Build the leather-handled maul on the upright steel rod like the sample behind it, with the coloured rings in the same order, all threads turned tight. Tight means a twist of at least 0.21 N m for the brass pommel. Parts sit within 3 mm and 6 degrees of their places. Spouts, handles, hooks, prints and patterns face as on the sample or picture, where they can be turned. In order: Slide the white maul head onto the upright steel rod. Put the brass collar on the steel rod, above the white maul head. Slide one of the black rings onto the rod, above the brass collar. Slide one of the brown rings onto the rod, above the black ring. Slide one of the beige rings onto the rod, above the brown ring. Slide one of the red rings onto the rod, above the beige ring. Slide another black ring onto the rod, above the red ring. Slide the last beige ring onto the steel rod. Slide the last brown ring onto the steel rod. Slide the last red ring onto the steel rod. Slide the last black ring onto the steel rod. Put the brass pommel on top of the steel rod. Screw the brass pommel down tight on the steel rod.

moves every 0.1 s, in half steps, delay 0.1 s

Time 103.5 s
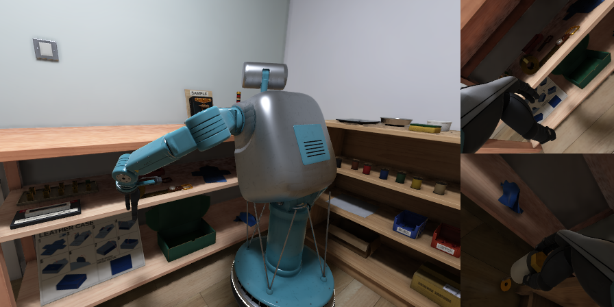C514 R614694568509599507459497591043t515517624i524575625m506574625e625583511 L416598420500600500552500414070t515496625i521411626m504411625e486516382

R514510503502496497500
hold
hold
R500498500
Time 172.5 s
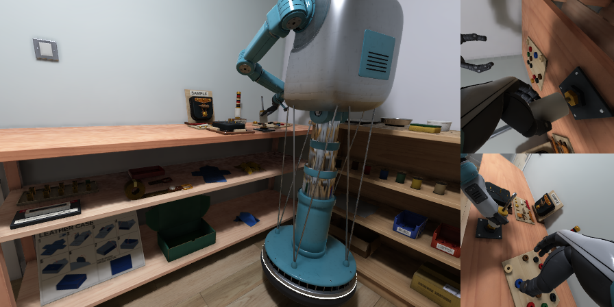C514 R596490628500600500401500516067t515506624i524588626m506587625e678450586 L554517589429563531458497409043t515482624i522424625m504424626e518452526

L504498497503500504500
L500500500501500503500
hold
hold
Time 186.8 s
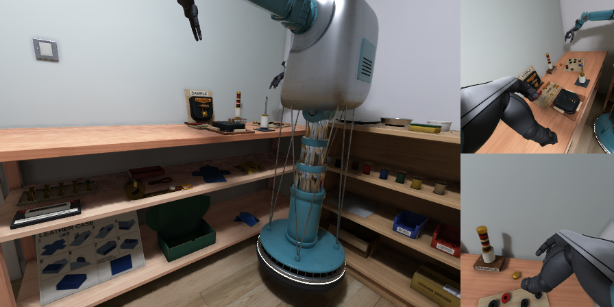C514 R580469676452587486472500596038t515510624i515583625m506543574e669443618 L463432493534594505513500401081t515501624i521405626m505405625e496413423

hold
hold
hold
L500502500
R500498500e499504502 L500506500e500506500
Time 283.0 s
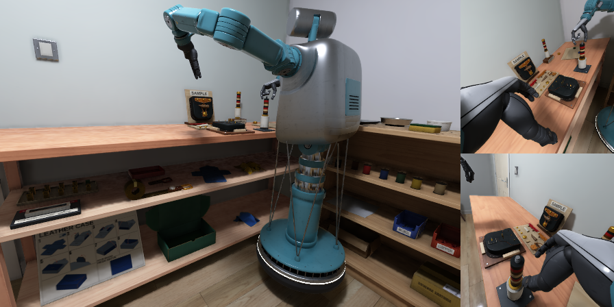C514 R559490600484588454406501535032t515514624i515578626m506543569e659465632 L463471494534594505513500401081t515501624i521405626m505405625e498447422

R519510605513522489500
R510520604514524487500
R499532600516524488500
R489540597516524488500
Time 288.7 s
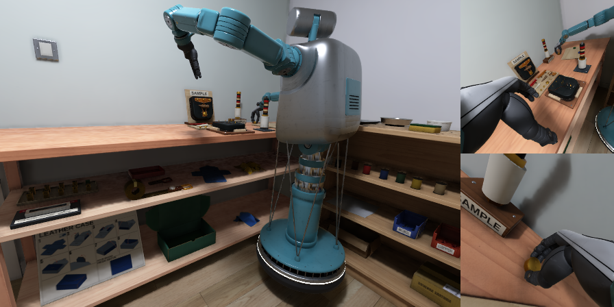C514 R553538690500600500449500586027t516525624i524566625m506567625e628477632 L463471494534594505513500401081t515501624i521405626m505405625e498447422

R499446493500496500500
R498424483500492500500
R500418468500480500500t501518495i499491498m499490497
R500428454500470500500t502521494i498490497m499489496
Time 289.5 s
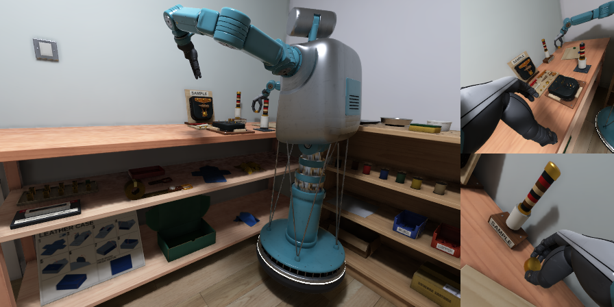C514 R553513677500600501427499568026t515525624i524566625m506567625e639468635 L463471494534594505513500401081t515501624i521405626m505405625e498447422

R499454440498462499500
R498454439500462500500
R499454437500462500500
R500454438498462499500
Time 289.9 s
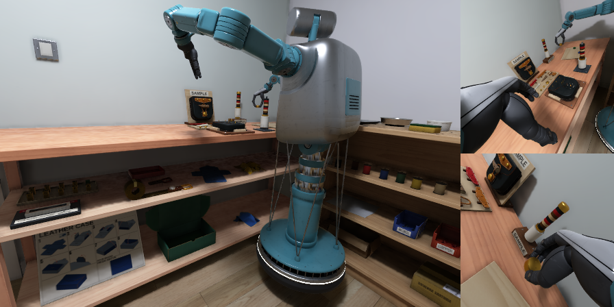C514 R553503664500600501411500545026t515526624i524566625m506567625e644464635 L463471494534594505513500401081t515501624i521405626m505405625e498447422

R499454440497462501500
R498456439497462501500
R499454440498462499500
R499454440500462500500
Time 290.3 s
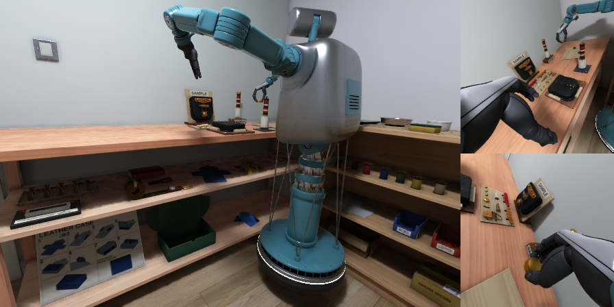C514 R553494650500600500402500518026t515526624i524566625m506567625e646462635 L463471494534594505513500401081t515501624i521405626m505405625e498447422

R499454437500464500500
R499456437498464499500
R500460436498462499500
R499468433500462500500e483484502
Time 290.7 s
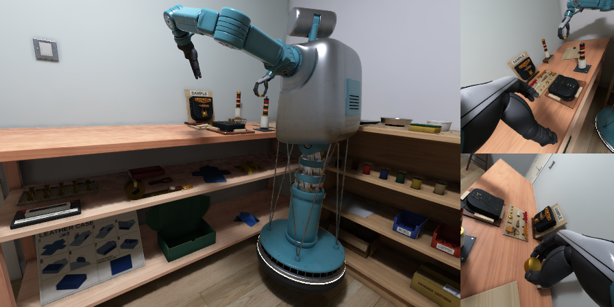C514 R553484637500600500400500490026t515526624i524566625m506567625e644459635 L463471494534594505513500401081t515501624i521405626m505405625e498447422

R498474430500462500500
R500484427498464499500
R498494426498464499500
R498500426500462500500
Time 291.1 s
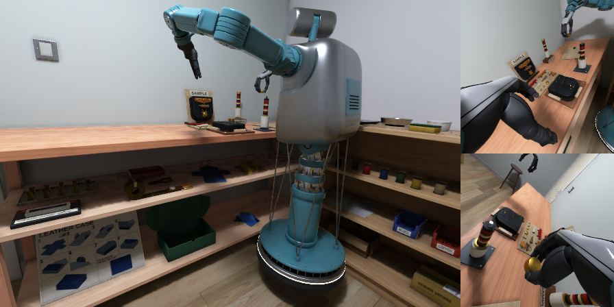C514 R553478622500600500407500463026t515526624i524566625m506567625e640457635 L463471493534594505513500401081t515501624i521405626m505405625e498447422

R499506424500462500500
R498512421498464499500
R499518419498470499500
R499520419500476500500
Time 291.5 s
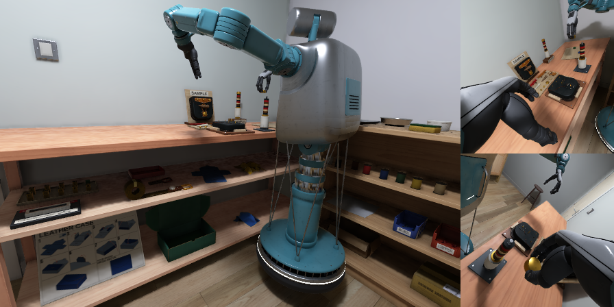C514 R552479605500600500421500438026t515526624i524566625m506567625e634459635 L463471493534594505513500401081t515501624i521405626m505405625e498447422

R499516437500486500500e482502499
R499512461
R501506482
hold
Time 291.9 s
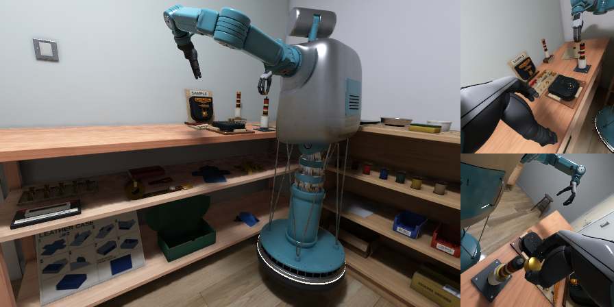C514 R552483592500600501429501430026t515526624i524566625m506567625e629459635 L463471493534594505513500401081t515501624i521405626m505405625e498447422

hold
R500498500
R502498497
R506500494
R508500493497500501500
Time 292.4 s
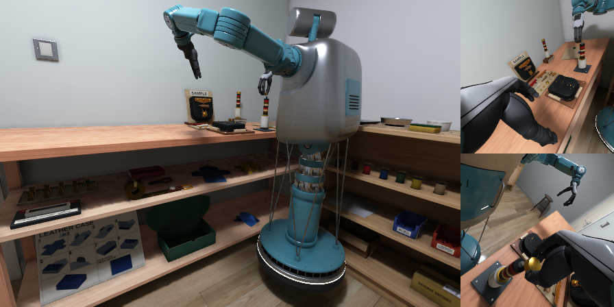C514 R553483590500600500429500430026t515526624i524566625m506567625e629460635 L463471494534594505513500401081t515501624i521405626m505405625e498447422

R508500493
R508500493
R509502492498500499500
R509504492i498488496
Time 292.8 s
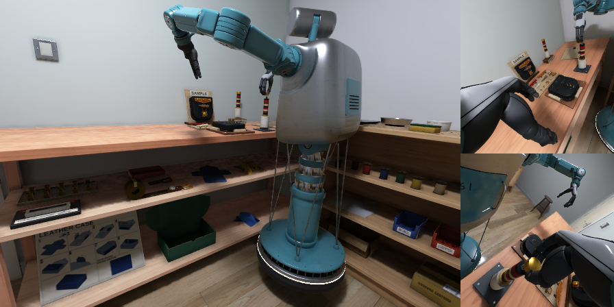C514 R554483589500600499429499430026t515526624i524566625m506567625e631460635 L463471494534594505513500401081t515501624i521405626m505405625e498447422

R507504492
R502506497
R500510500
R499510502
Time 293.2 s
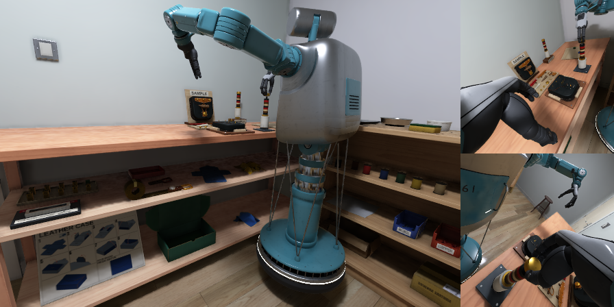C514 R556484587500600498429499430026t515526624i523566625m506567625e632461635 L463471493534594505513500401081t515501624i521405626m505405625e498447422

R500500500
hold
hold
hold
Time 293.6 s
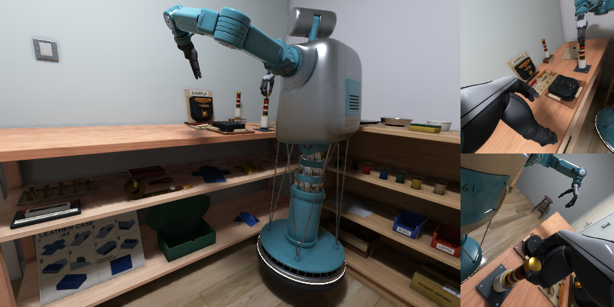C514 R556485587500600498429499430026t515526624i523566625m506566625e632461635 L463471494534594505513500401081t515501624i521405626m505405625e498447422

hold
hold
R496496507
R490492513
R485492514
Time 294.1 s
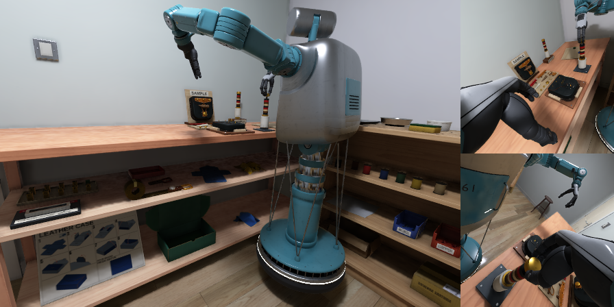C514 R555485588500600498429499430026t515526624i523566625m506566625e631461635 L463471493534594505513500401081t515501624i521405626m505405625e498447422

R485496514
R490498510
hold
R500500500
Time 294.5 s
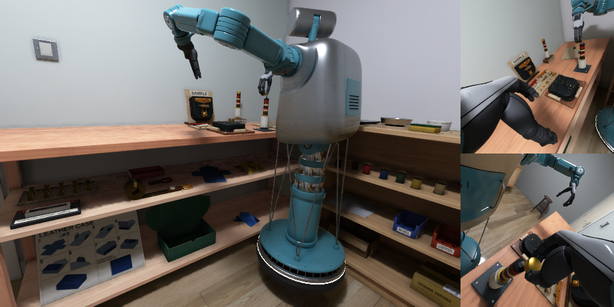C514 R553484591500600498429499430026t515526624i523566625m506566625e629461635 L463471494534594505513500401081t515501624i521405626m505405625e498447422

hold
hold
R504500497
R507500492
R508498491
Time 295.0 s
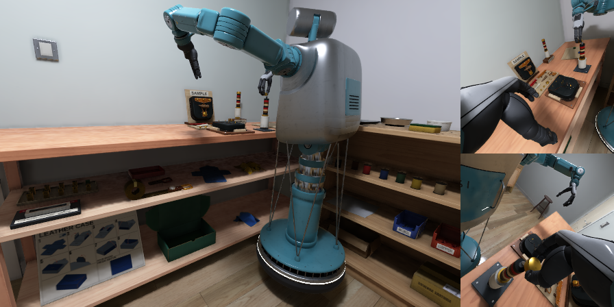C514 R553484590500600498429499430026t515526624i523566625m506566625e630461635 L463471494534594505513500401081t515501624i521405626m505405625e498447422

R508498493502500501500
R508500493
R508502491
R508502491
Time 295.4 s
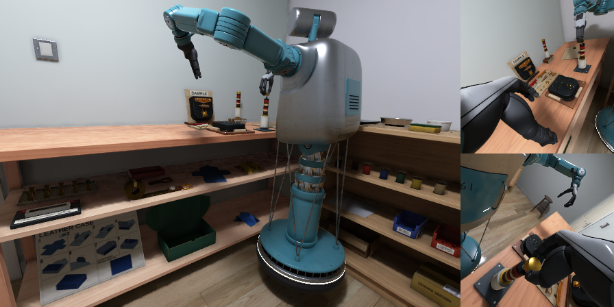C514 R555484589500600499429499430026t515526624i523566625m506566625e631461635 L463471494534594505513500401081t515501624i521405626m505405625e498447422

R506504494
R504506497t501524492
R501510498
R500510500
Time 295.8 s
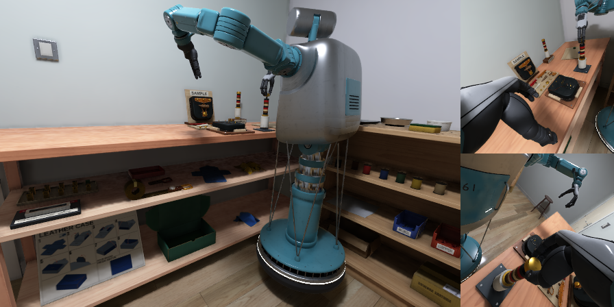C514 R556485588500600499429499430026t515526624i523566625m506566625e632461635 L463471494534594505513500401081t515501624i521405626m505405625e498447422

R500510500
R500508500
R500500500
hold
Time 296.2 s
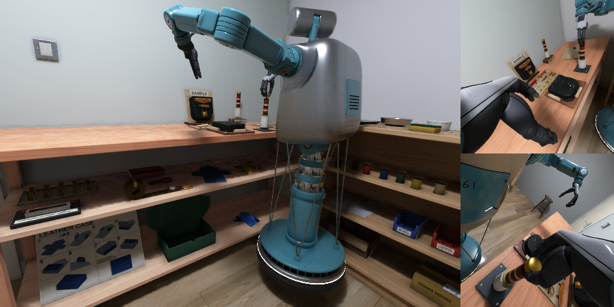C514 R556486588500600499429499430026t515526624i523565625m506566625e632462635 L463471493534594505513500401081t515501624i521405626m505405625e498447422

hold
hold
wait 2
R495492504
R491484508
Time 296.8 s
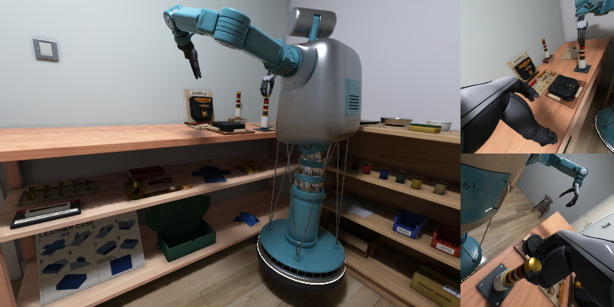C514 R556486588500600499429499430026t515525624i523565625m506566625e632462635 L463471494534594505513500401081t515501624i521405626m505405625e498447422

R485484514
R482488515
R487494511
hold
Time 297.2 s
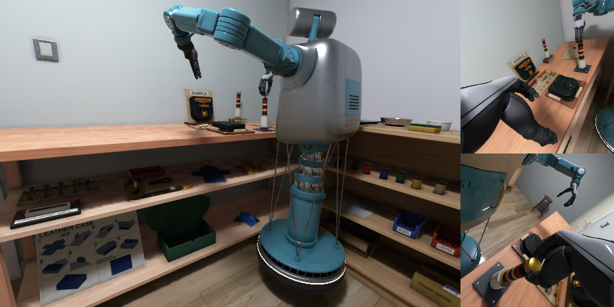C514 R553484590500600499429499430026t514526624i523565625m506567625e630461635 L463471493534594505513500401081t515501624i521405626m505405625e498447422

hold
hold
hold
hold
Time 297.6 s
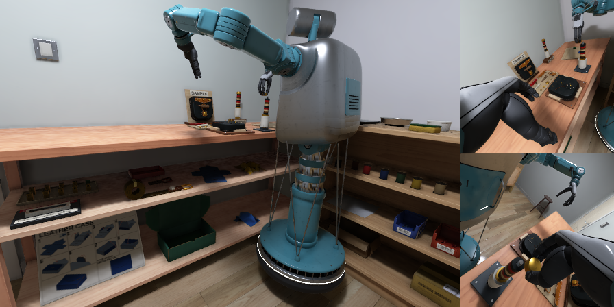C514 R552484591500600499429499430026t514526624i523565625m506567625e629461635 L463471494534594505513500401081t515501624i521405626m505405625e498447422

hold
R503498499
R507498495
R509500492
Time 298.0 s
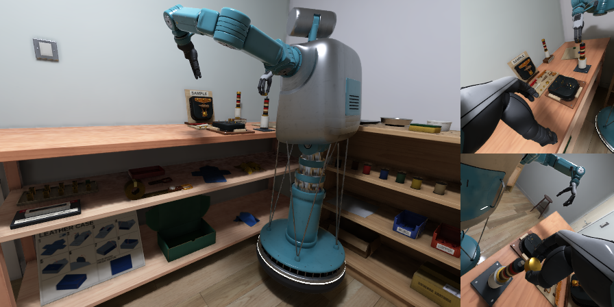C514 R553484591500600499429499430026t514526624i523565625m506567625e629461635 L463471494534594505513500401081t515501624i521405626m505405625e498447422

R509500492499500502500
R507500492
R507500492
R509500492502500501500
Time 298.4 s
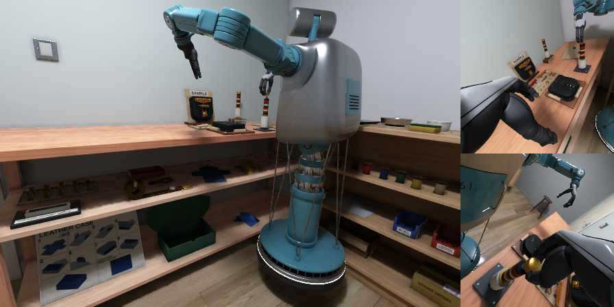C514 R554484589499600499429498430026t514526624i523565625m506567625e631461635 L463471494534594505513500401081t515501624i521405626m505405625e498447422

R509498492
R509500492
R508502493
R505506496
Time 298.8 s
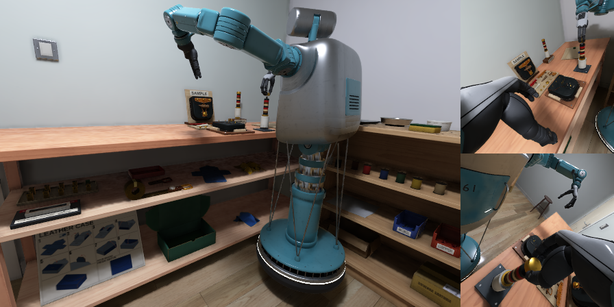C514 R556484587499600500429499430026t514526624i523565625m506567625e632461635 L463471493534594505513500401081t515501624i521405626m505405625e498447422

R502508497
R501510498t503524493i499489497
R500510500
R500498500
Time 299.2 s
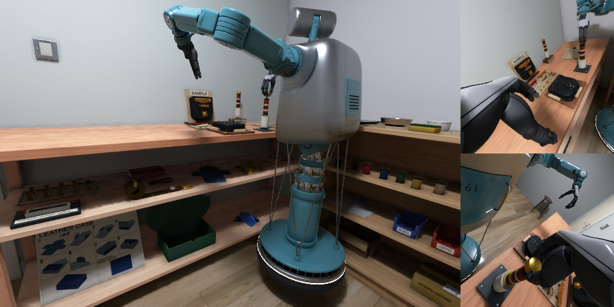C514 R557485587498600500429498430026t514526624i523565625m506566625e633462635 L463471493534594505513500401081t515501624i521405626m505405625e498447422

hold
hold
R500500500
hold
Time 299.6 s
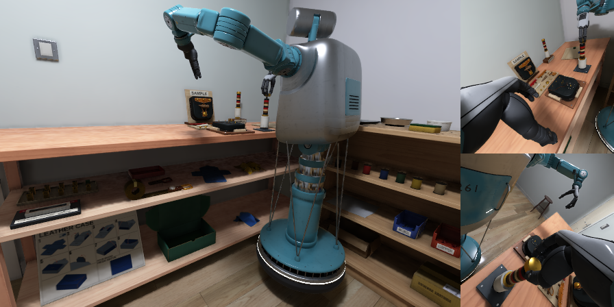C514 R557485587499600500429499430026t515525624i524565625m506566625e633462635 L463471494534594505513500401081t515501624i521405626m505405625e498447422

hold
R494496506
R489494512
R485494514
R484496516
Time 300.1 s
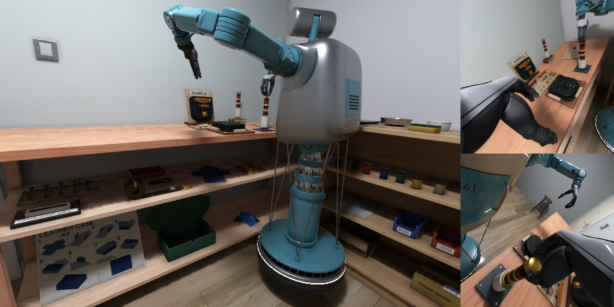C514 R556484588499600499429499430026t515525624i524565625m506566625e632462635 L463471493534594505513500401081t515501624i521405626m505405625e498447422

hold
R498500503
hold
hold
hold
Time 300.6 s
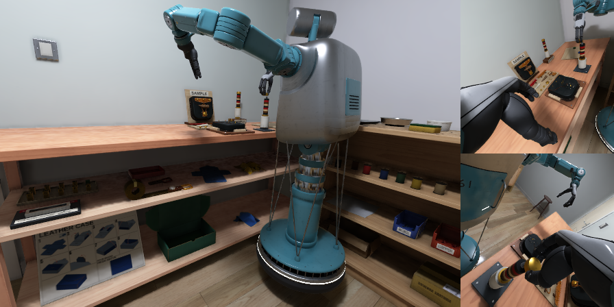C514 R554484590499600499429499430026t515525624i524565625m506566625e631462635 L463471494534594505513500401081t515501624i521405626m505405625e498447422

R502500497
R506500494498500499500
R507498492
R506498494498500499500
R506500494
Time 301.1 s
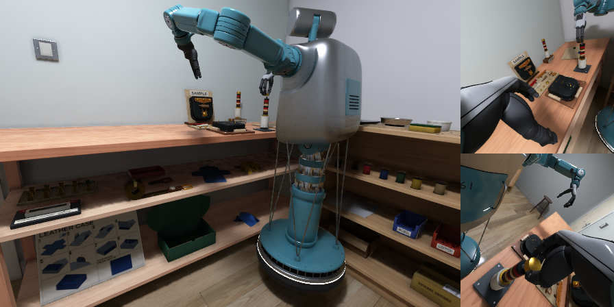C514 R555484589499600499429498430026t515525624i524565625m506566625e631462635 L463471494534594505513500401081t515501624i521405626m505405625e498447422

R508504493
R505506496
R501510498t503525492
R500510500
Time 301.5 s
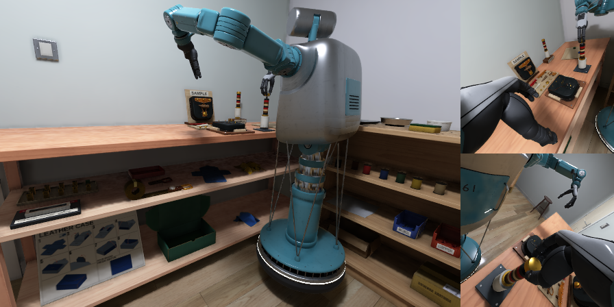C514 R556485588499600498429498430026t515526624i524565625m506566625e632462635 L463471493534594505513500401081t515501624i521405626m505405625e498447422

R500510500
R500508500
R500500500
hold
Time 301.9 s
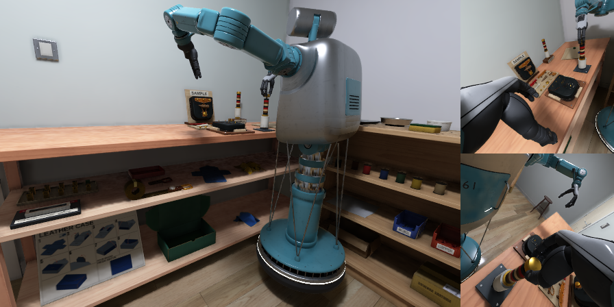C514 R556486588499600498429498430025t515526624i524565625m506566625e632463635 L463471493534594505513500401081t515501624i521405626m505405625e498447422

hold
R500500500
hold
hold
R495492504
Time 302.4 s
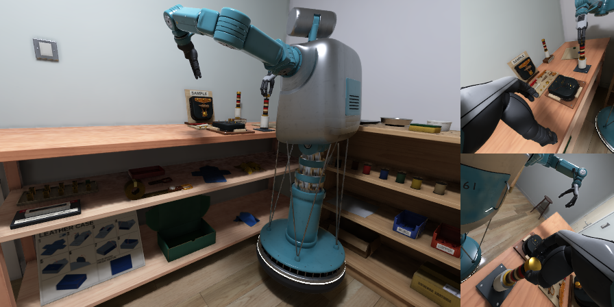C514 R556486588499600498429498430025t515526624i524565625m506566625e632463635 L463471493534594505513500401081t515501624i521405626m505405625e498447422

R491486508
R485486514
R483488518500500500500
R489492512
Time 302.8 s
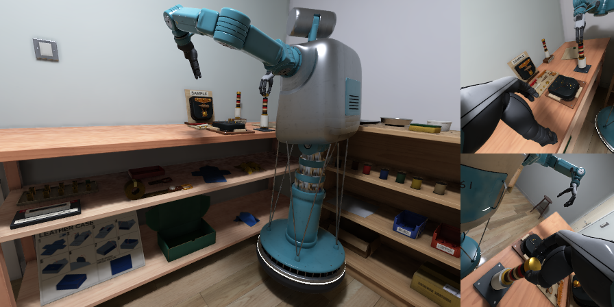C514 R554484590500600498429498430026t515526624i524565625m506567625e631462635 L463471494534594505513500401081t515501624i521405626m505405625e498447422

hold
hold
hold
hold
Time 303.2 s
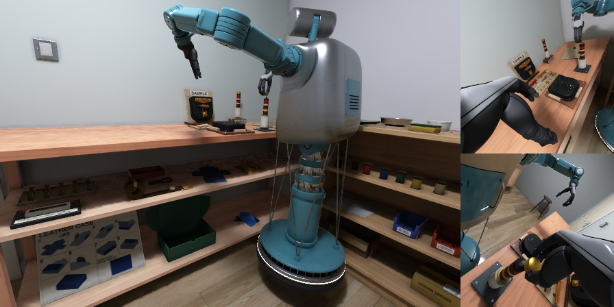C514 R553484591500600498429499430025t515526624i524565625m506567625e630462635 L463471494534594505513500401081t515501624i521405626m505405625e498447422

hold
R502500497
R507500492
R509500492
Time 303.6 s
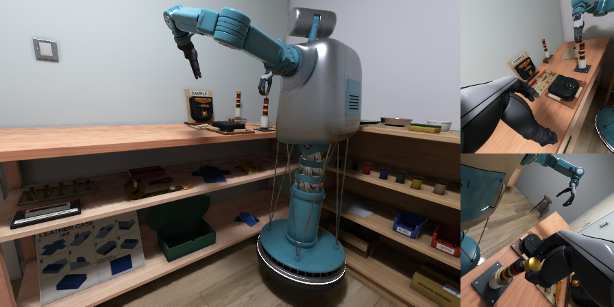C514 R553484591500600498429499430025t515526624i524565625m506567625e630462635 L463471494534594505513500401081t515501624i521405626m505405625e498447422

R509500492
R507500492501500503500
R507498492
R508500491
